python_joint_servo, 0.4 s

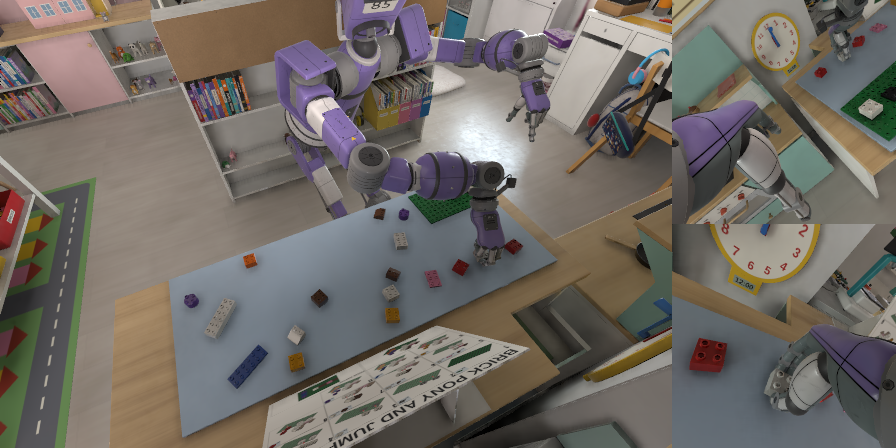R joints 110 16 -88 71 41 -85 94, 663 -78 28, 0 0 -100, 82 -57 0, 26, tips 15 25 124, 24 65 125, 7 67 125, -10 40 63. L joints 65 69 -15 115 77 -77 5, 500 311 162, 0 0 -100, -90 43 0, 71, tips 15 12 123, 15 -104 124, 6 -44 74, -10 -41 66. Torso joints 327. Base. Camera 789 -665 753, -51 38 -77, 65 76 -5
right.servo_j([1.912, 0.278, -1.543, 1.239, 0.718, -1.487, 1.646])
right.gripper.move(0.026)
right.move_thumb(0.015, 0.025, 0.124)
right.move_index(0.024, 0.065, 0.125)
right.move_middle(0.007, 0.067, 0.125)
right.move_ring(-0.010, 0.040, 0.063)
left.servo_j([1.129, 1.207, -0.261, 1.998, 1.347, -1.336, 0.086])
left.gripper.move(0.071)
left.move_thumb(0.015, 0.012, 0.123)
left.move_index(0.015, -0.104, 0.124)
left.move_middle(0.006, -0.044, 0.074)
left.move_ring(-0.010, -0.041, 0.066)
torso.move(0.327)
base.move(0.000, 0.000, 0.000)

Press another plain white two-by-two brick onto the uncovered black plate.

right.servo_j([1.947, 0.309, -1.511, 1.420, 0.736, -1.604, 1.671])
right.gripper.move(0.011)
right.move_thumb(0.019, 0.056, 0.113)
right.move_index(0.021, 0.048, 0.119)
right.move_middle(0.006, 0.052, 0.120)
right.move_ring(-0.010, 0.040, 0.058)
left.move_index(0.015, -0.106, 0.124)
